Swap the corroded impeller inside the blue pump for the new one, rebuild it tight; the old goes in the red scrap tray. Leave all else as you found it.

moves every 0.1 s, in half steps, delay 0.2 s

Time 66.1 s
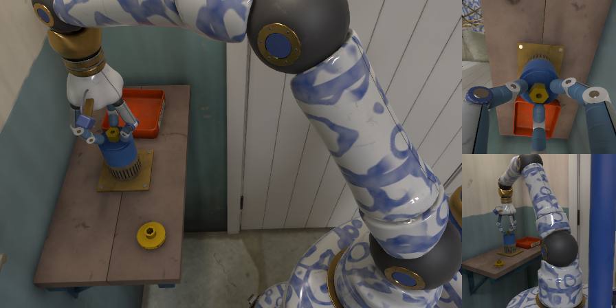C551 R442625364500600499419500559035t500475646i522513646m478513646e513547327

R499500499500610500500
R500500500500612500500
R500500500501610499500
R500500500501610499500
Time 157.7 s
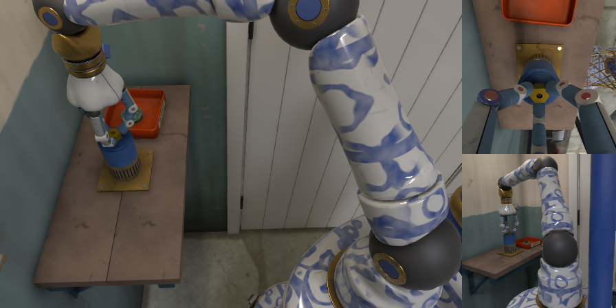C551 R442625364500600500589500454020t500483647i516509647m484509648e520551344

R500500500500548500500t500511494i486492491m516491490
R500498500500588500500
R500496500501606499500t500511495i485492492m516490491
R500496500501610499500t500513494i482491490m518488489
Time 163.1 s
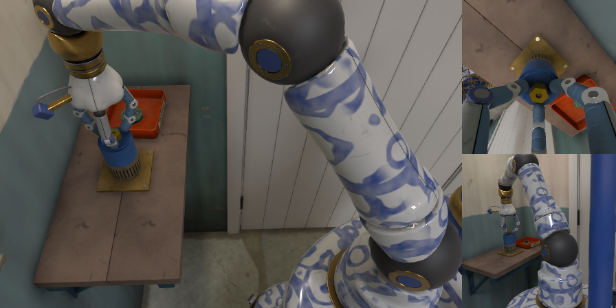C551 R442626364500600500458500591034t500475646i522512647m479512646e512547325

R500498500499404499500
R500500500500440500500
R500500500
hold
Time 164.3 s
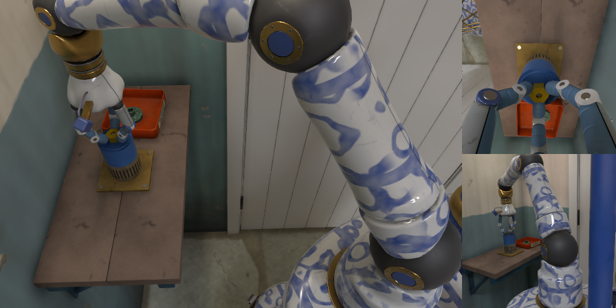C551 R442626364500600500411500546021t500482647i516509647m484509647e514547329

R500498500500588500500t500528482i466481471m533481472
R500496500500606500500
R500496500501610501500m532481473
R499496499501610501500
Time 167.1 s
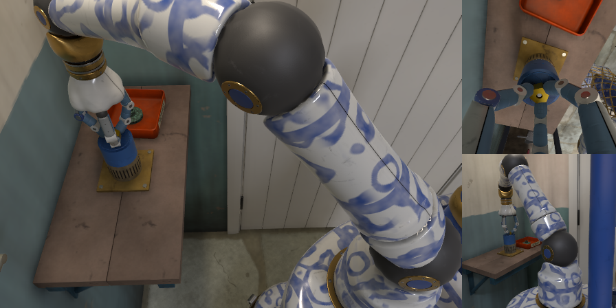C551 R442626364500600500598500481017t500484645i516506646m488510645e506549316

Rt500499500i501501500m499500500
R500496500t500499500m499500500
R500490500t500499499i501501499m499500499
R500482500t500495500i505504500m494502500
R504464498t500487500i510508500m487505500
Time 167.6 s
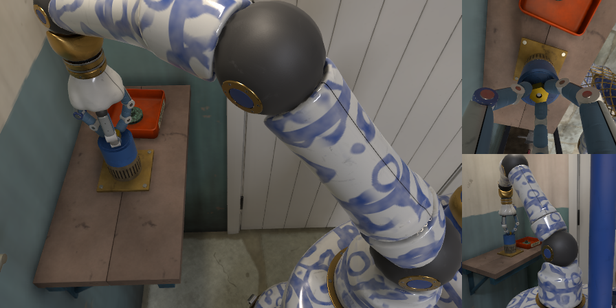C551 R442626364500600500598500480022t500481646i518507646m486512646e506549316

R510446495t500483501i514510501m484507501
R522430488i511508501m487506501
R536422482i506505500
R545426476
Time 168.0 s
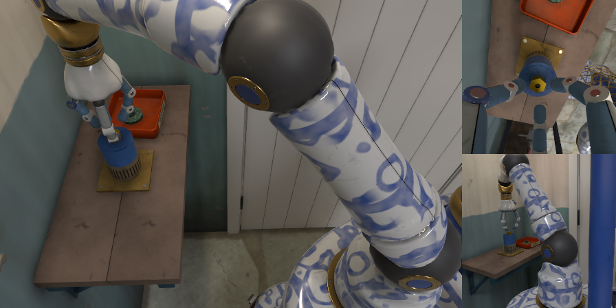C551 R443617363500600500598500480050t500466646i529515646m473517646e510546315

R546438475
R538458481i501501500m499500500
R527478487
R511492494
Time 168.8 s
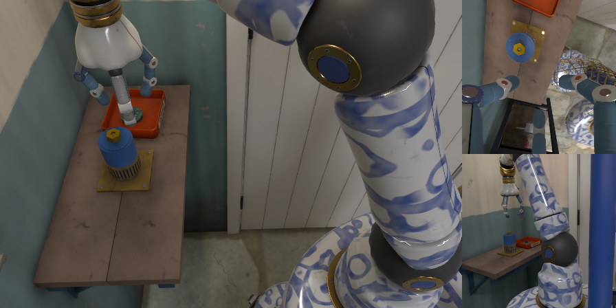C551 R455600357500600500598500480060t500463646i533519646m467519647e522538310

hold
hold
hold
hold
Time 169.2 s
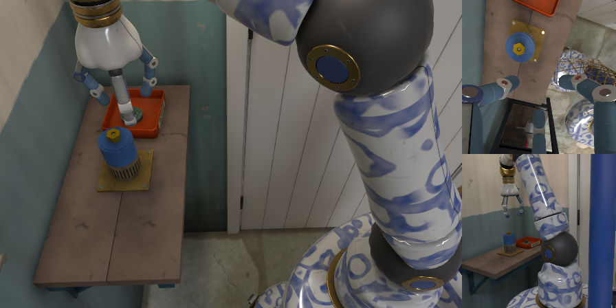C551 R455600357500600500598500480060t500463646i533519646m467519647e522538311

hold
hold
hold
hold
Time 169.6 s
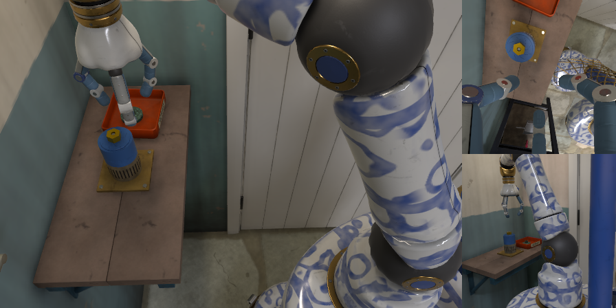C551 R455600357500600500598500480060t500463646i533519646m467519647e522538311

done
